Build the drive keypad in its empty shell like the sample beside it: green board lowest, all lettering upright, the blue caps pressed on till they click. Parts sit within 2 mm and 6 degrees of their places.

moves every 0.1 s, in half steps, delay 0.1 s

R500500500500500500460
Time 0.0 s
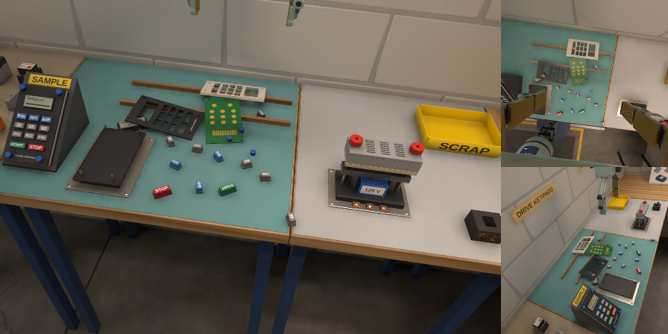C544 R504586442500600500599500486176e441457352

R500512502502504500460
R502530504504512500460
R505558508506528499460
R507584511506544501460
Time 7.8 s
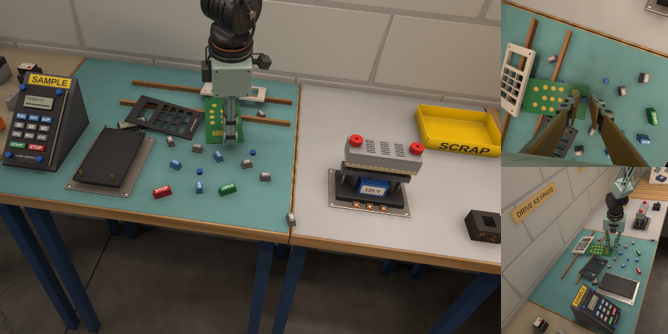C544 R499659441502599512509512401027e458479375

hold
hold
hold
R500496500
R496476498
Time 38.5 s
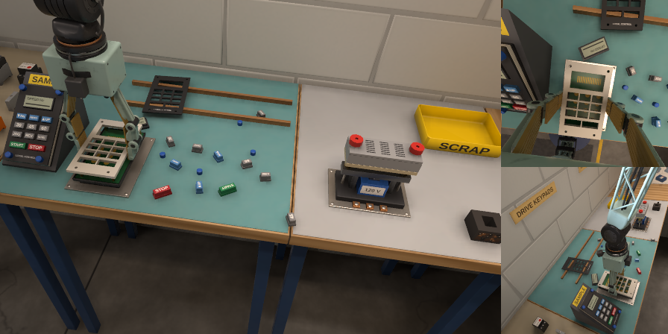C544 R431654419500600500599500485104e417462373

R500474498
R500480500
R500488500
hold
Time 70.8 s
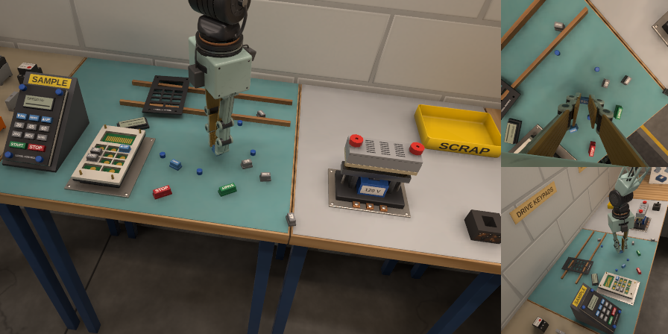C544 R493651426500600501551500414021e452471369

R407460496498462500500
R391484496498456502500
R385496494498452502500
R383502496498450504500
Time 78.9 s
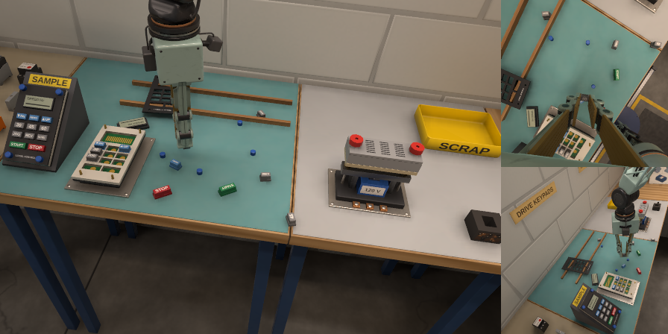C544 R473642418501600500532500405021e438460360

R433500496500422502500
R427500492498422504500
R423502491498422504500
R417504491498426502500
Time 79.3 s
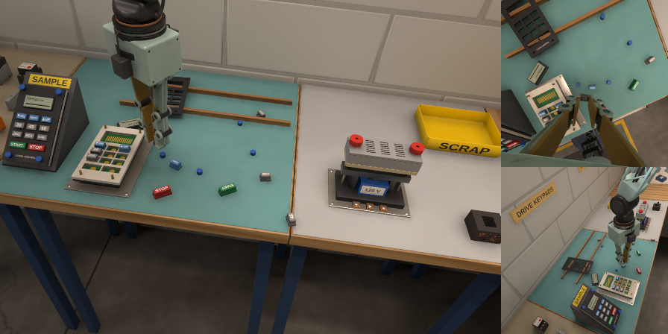C544 R458642417501600500580499440021e430457360

R417508493500432502500
R433514494500454504500
R459518496500478504500
R482514498
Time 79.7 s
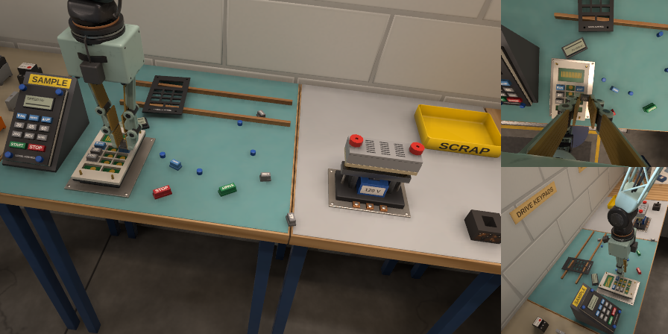C544 R441644415502600500599498483021e420456362

hold
hold
hold
R500514500500500500500
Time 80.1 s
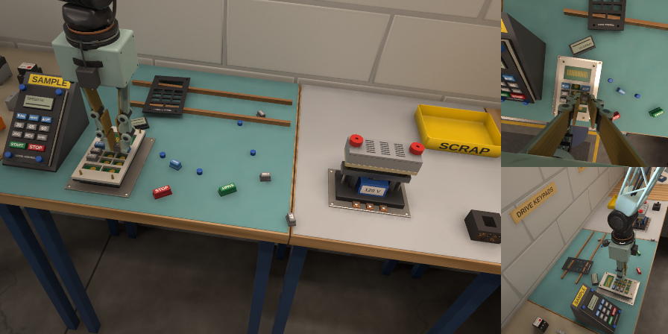C544 R439646415500600500599500486021e420456363

R500528500
R502532500
R500524498
R500512500
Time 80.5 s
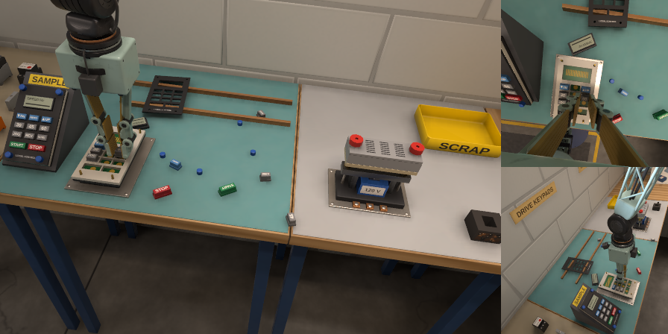C544 R439650415500600500599500486021e422459367

hold
hold
hold
R500500500500500500510
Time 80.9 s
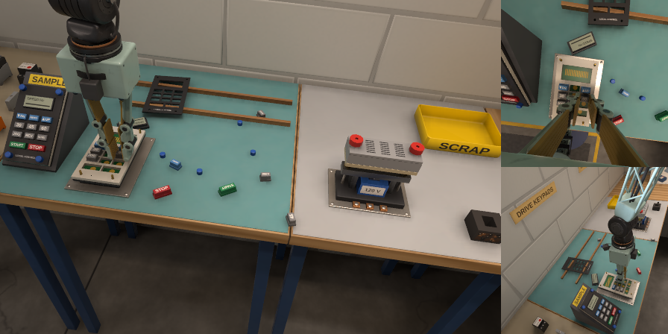C544 R439652415500600500599500486021e422460368

R500500500500500500506
hold
hold
R500490500
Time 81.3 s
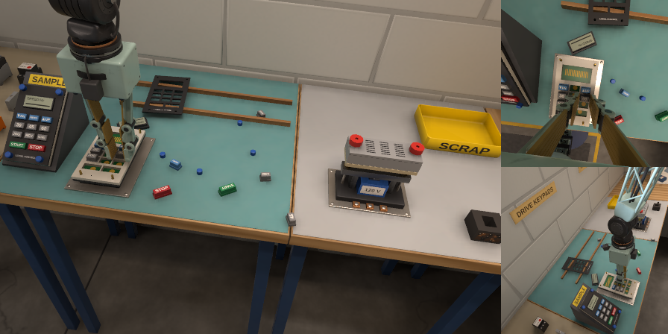C544 R439652415500600500599500486027e422460368

R500472500
R515460509500498500493
R541466528500494500500
R569480548498490500500
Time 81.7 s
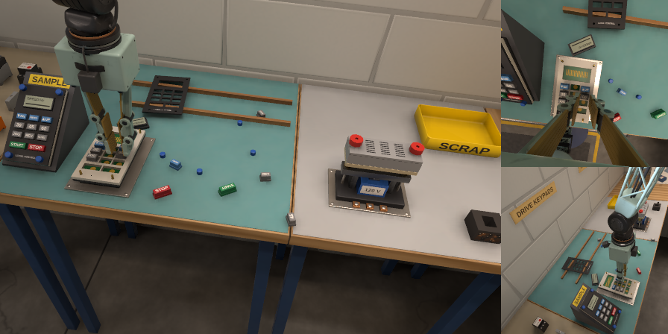C544 R439648415500600500599500486024e421457364

R590490560498486500500
R600496565500482500500
R602500567502478500500
R602502567502476498500
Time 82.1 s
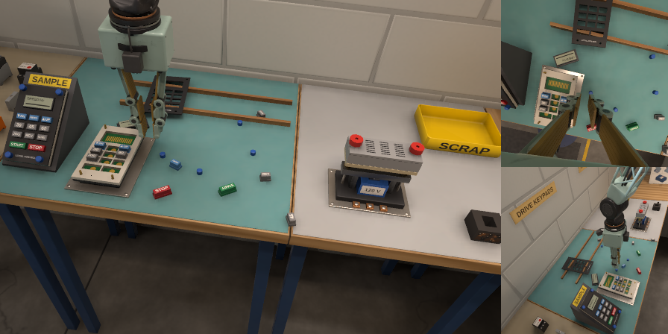C544 R458643427499600499600501497020e430462367

R603502569502476496500
R603502569504474496500
R603502569504474496500
R605502569504474496500
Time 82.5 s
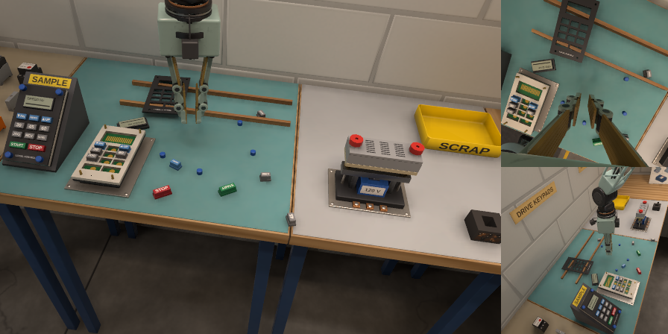C544 R479643441498600499599502515020e443471374

R603504569504474496500
R602504567504476496500
R603506569504478496500
R596518566504480496500
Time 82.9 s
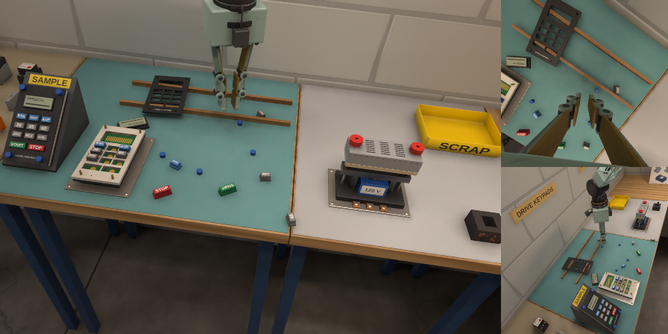C544 R501643456498600499594502534020e455482381

R588536558504482496500
R564548544504488496500
R534550523504494496500
R511534507
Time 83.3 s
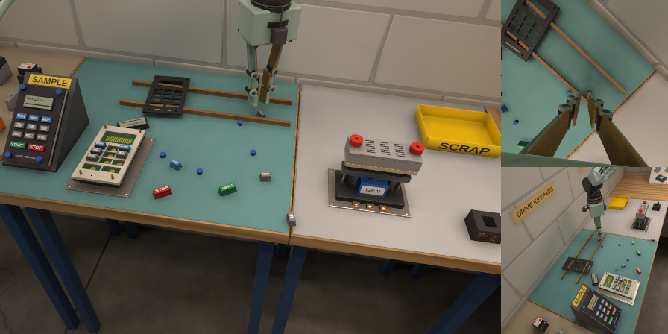C544 R518648467498600498589503545020e466498389

R502516502504498496500
hold
hold
R500502502502500498500
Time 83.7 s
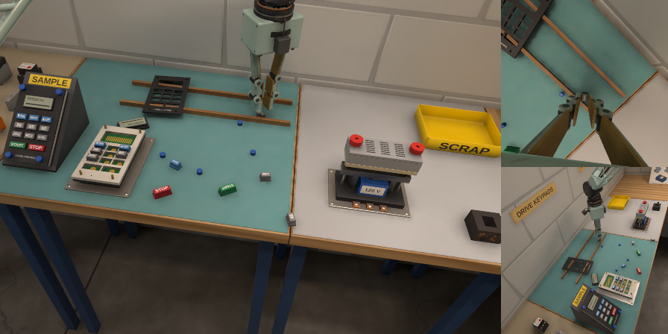C544 R521654469499600499588501547020e467500390

hold
hold
R500510500
R500520500
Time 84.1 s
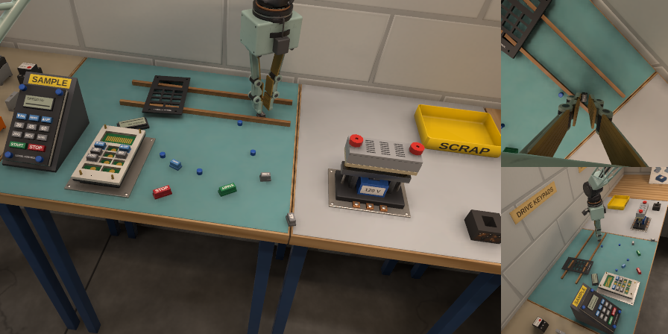C544 R521654469500600500588500547020e467500390

R500524502
R500518500500500500488
hold
hold
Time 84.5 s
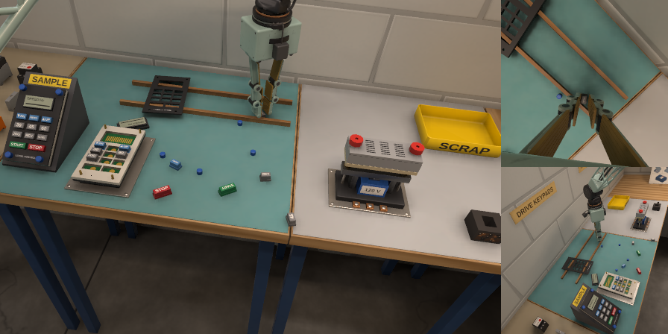C544 R521658469500600500588500547020e467502392

R500504500
hold
hold
R500498500
R500482500
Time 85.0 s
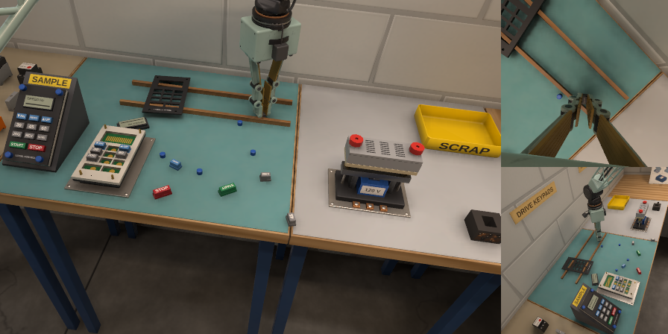C544 R521658469500600500588500547012e467502392

R498462496
R486458475
R469470451
R453486424
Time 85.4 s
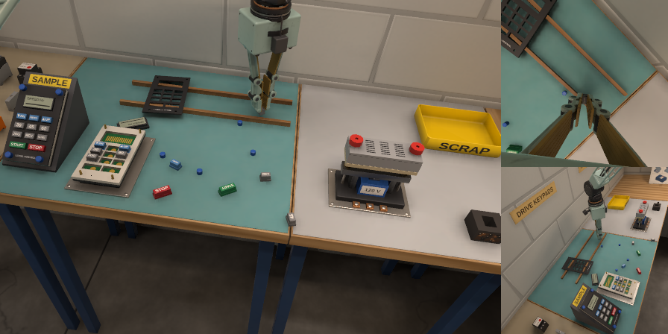C544 R519652465500600501588499547012e465497389

R446500412
R458518431
R474526460
R489522485
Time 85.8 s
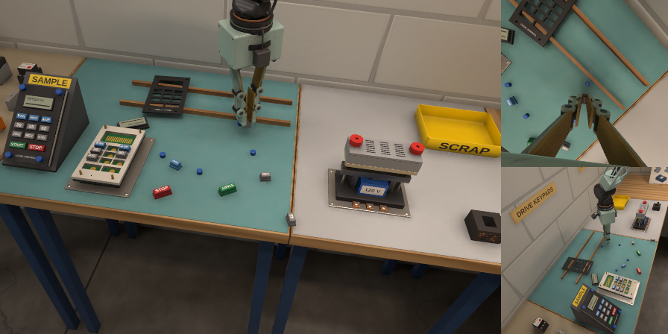C544 R510652451502600502588497547012e460485380

hold
hold
hold
hold
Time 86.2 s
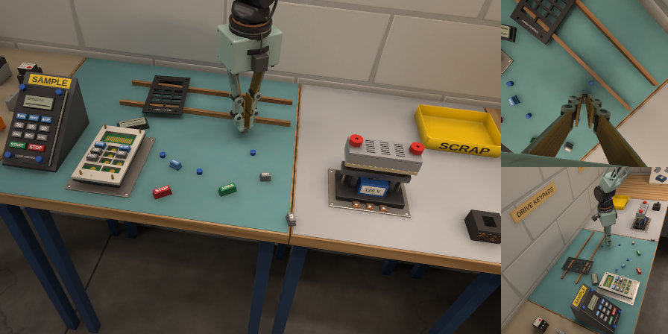C544 R508655449500600500588500547012e461486381

R500508500
R500516500
R500520502
R500514502
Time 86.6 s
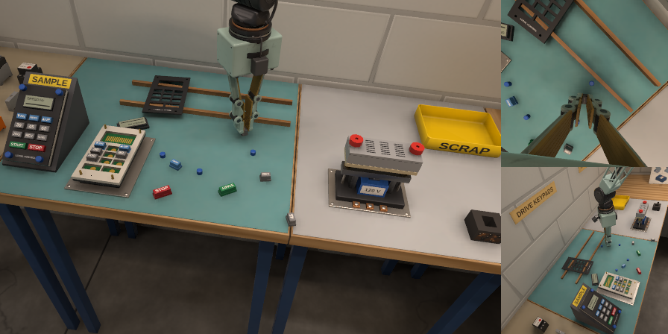C544 R508656449500600500588500547012e461487382

hold
R500502500
hold
hold
R500500500500500500510
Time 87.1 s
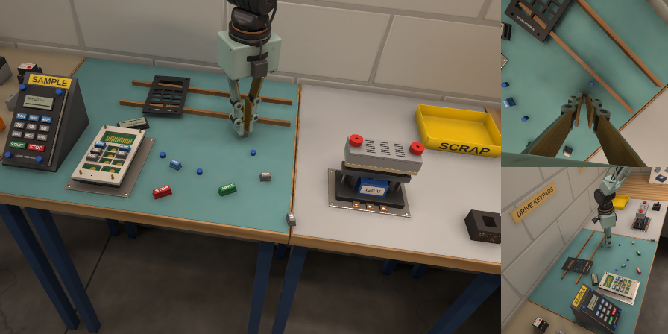C544 R508658449500600500588500547012e462488382

R500500500500500500506
hold
hold
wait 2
R500492500500496500500
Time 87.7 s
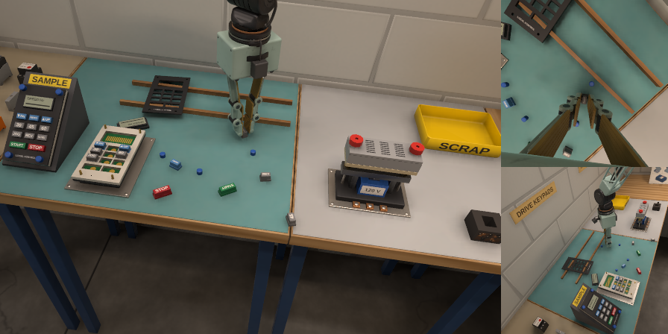C544 R508658449500600500588500547018e462488382

R500474500500492500500
R500466500500472500515
R500470500500442500500
R500482500500424500500
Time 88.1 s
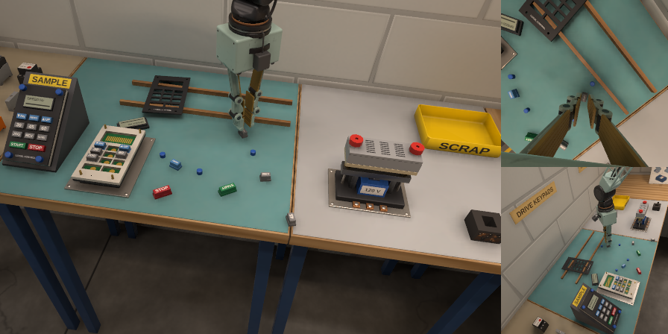C544 R508654449500600500583500555019e460486381

R500486500500418500500
R502488500500418500500
R502490500498418500500
R504496500498420500500
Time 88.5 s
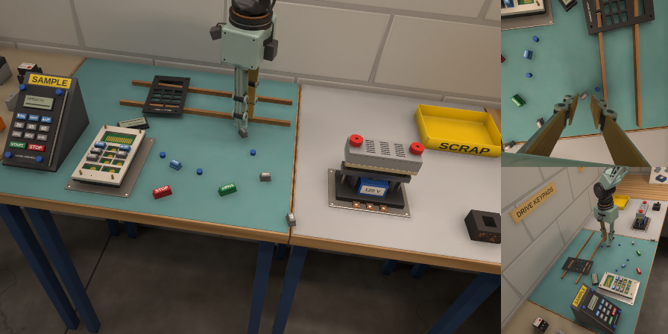C544 R508650449500600500531500595033e460484379

R502504502500420500500
R502514500500422500500
R500518500500432500500
R500522500500444500500
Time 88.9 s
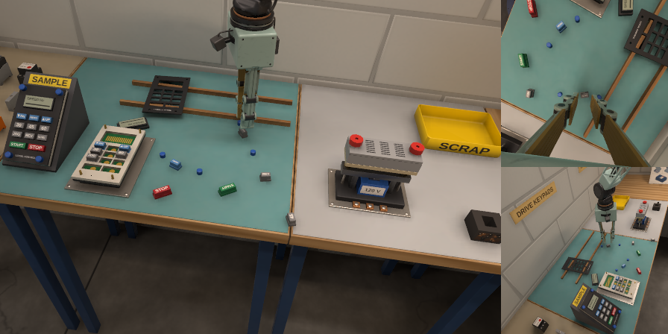C544 R509651449500600500473500596033e460485380

R500516500500466500500
R500506500500488500500
hold
hold
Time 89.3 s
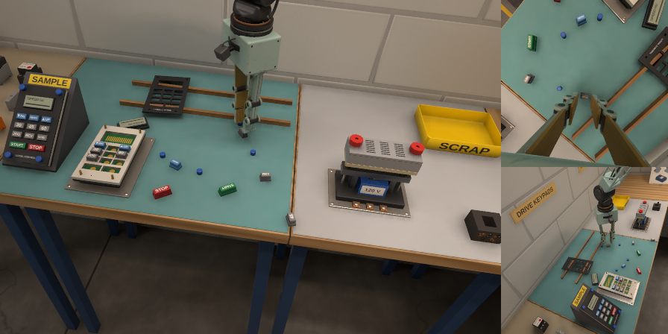C544 R509654449500600500453500588033e461486381

R500510500500504500500
R500520500500506500500
R500524502
R498518500500502500483
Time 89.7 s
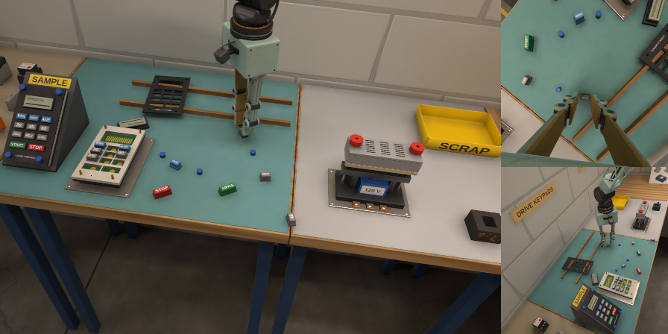C544 R509656449500600500455500589033e461487382

R498510500
R500504500
hold
R500496500
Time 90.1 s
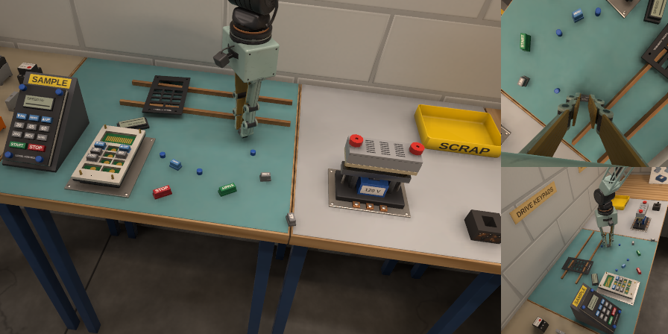C544 R509658450500600500456500590021e462489383

R498476500500502500500
R494452497500508500494
R474432484500526500500
R449428470500548500500
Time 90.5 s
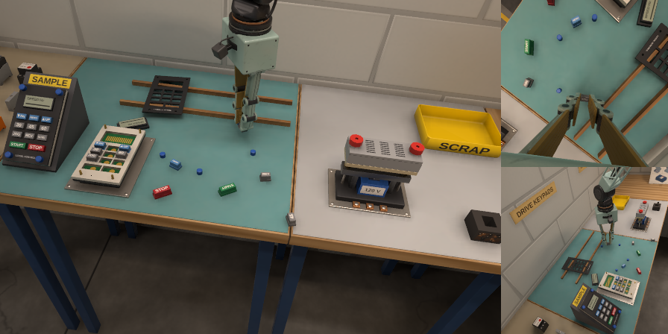C544 R508652449500600500460500592021e460486381

R428446460500564500500
R418474453498572502500
R418494453496574504500
R422498455496576504500
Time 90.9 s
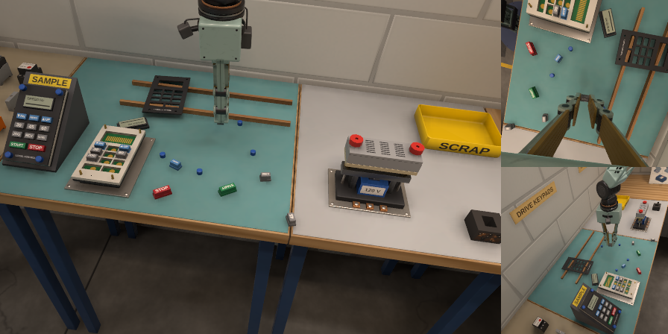C544 R492642440501600501508498600021e449472372

R424500455498576504500
R426502456498576504500
R428500458498574502500
R428500460496572504500
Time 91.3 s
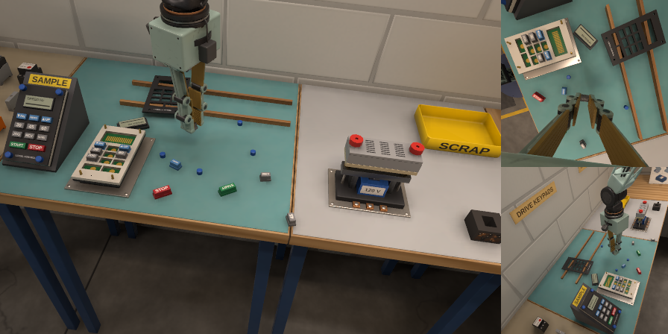C544 R478642432501600501555498583021e440465367

R426500458498572504500
R426500456498572502500
R422500455498572502500
R416502453498572504500
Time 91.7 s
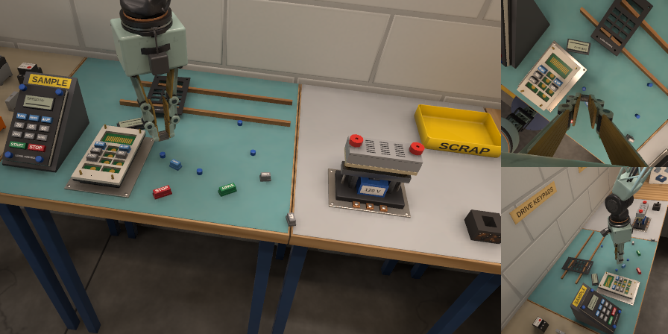C544 R460642422502600501593498536021e432460363

R407506446498570504500
R411510450498558504500
R436516464498536504500
R464518479496516504500
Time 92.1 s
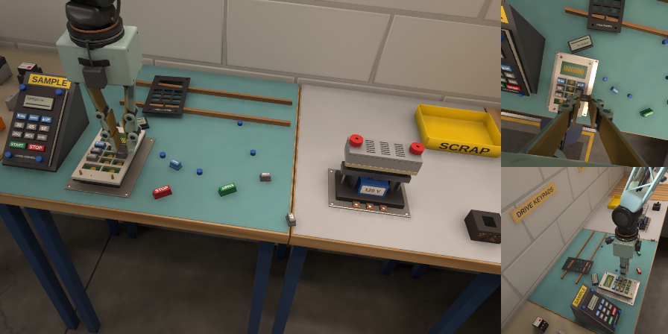C544 R443643412502600501600498494021e421455359

R485512491
hold
R502500500500500502500
hold
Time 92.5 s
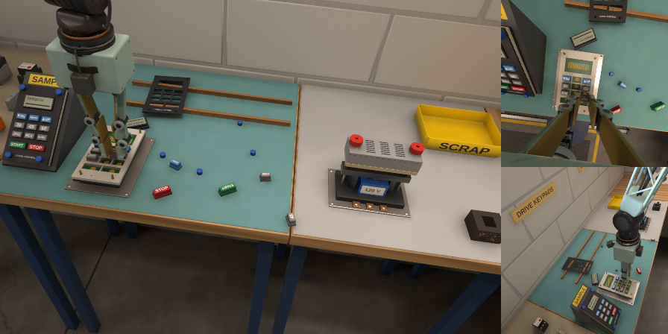C544 R438646410500600500599500486021e420455361

hold
R500516502
R500528502
R500532502
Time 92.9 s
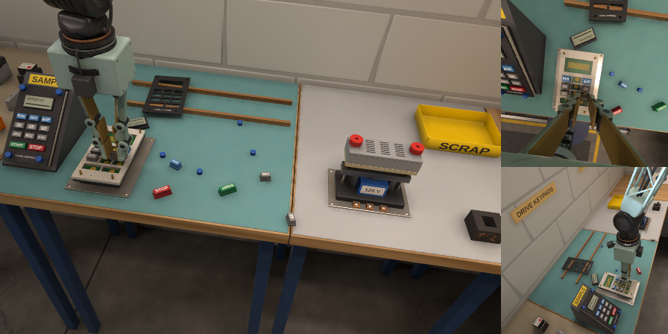C544 R438648410500600500599500486021e421456361

R500522500
R500512500
hold
hold
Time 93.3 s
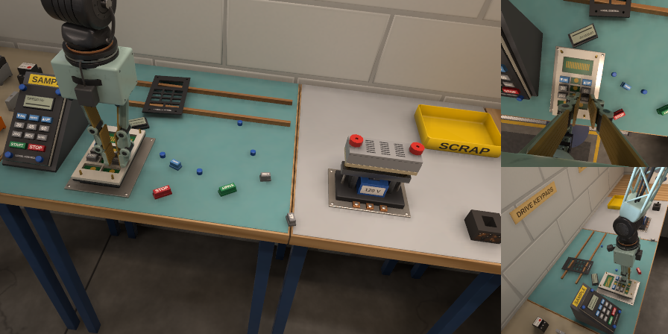C544 R438652410500600500599500486021e422459366

R500502500500500500510
R500502500500500500506
hold
hold
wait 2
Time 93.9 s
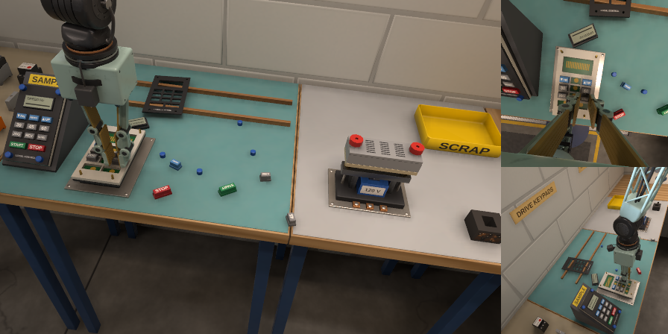C544 R438652410500600500599500486021e422459366

hold
hold
R500490500
R500470500
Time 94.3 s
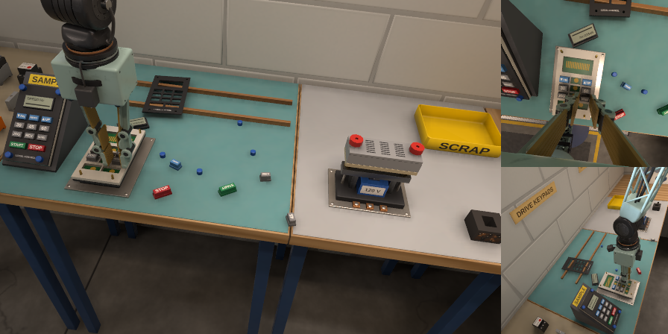C544 R438652410500600500599500486027e422459366

R518460500500504500500
R548464502500514500500
R578480501498526500500
R602490501498538500500
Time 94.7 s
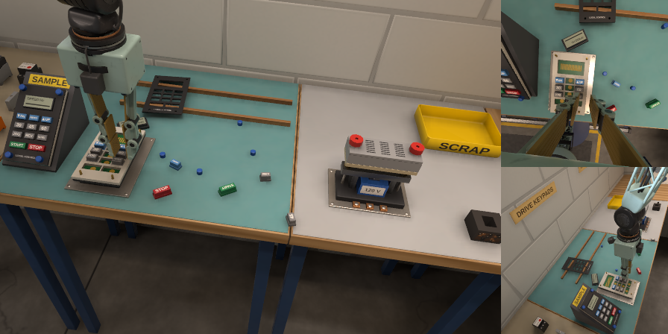C544 R443645410500600501598500482027e423455360

R617496502500548500500
R623500501500556498500
R620500499500562496500
R621502501500564496500
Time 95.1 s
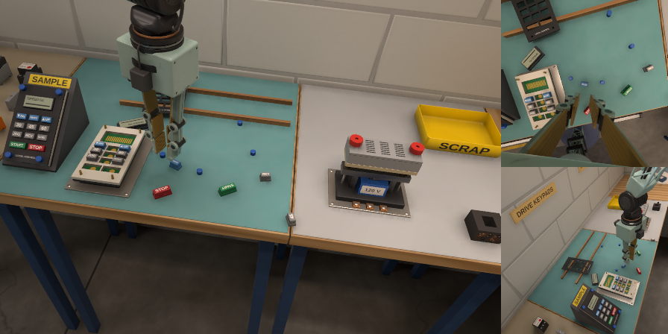C544 R470643410498600500584502445027e437458357

R621502501500564496500
R623502501499564494500
R621502501497562494500
R621504501499560494500
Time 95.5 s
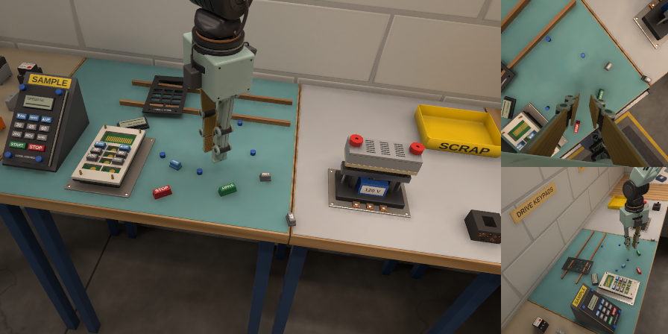C544 R492644410498600500554501416027e451463356

R615516502500554496500
R602534499500544496500
R574548501499532494500
R540548502499518494500
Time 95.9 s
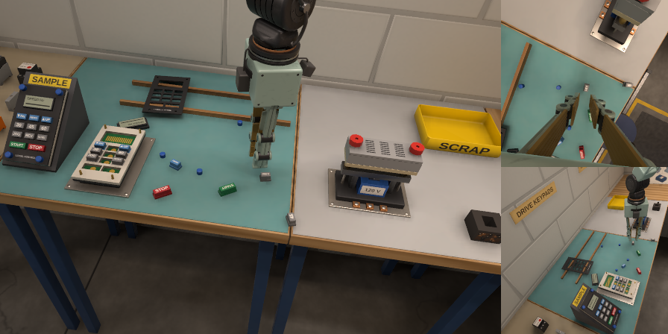C544 R518648410497600500514500401027e466471357

R514534501501508494500
hold
hold
hold
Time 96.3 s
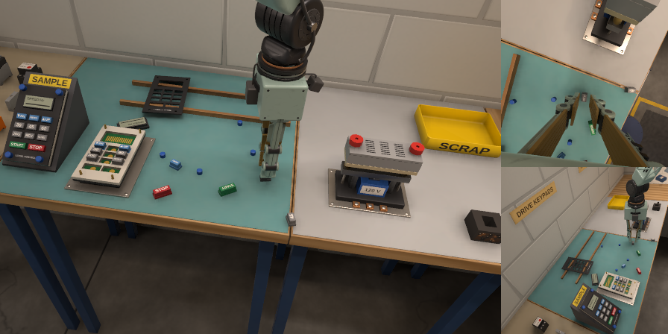C544 R521654410499600500509500400027e471476360

hold
R500512500
R500520500
R500524502
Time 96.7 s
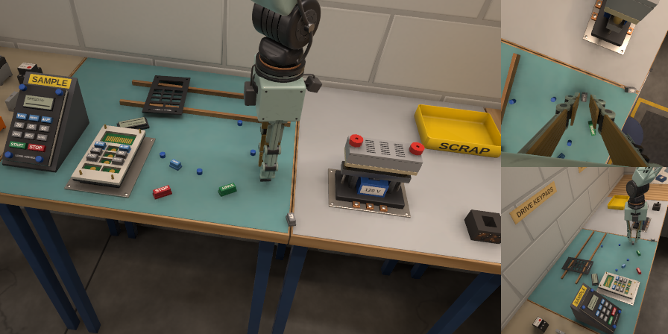C544 R521655410500600500509500400027e471476360

R500518502500500500481
R500510500
hold
hold
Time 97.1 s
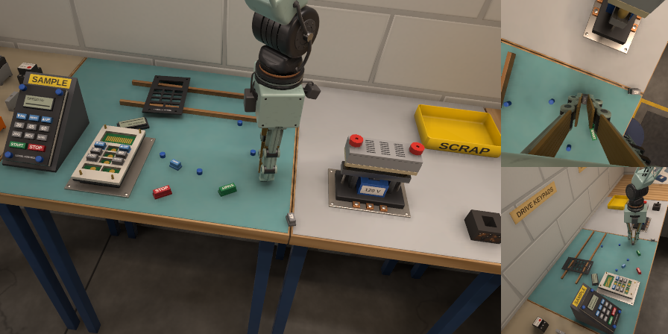C544 R521659410500600500509500400012e472478362

R500496500
R498478500
R494454501
R472434501500502500500
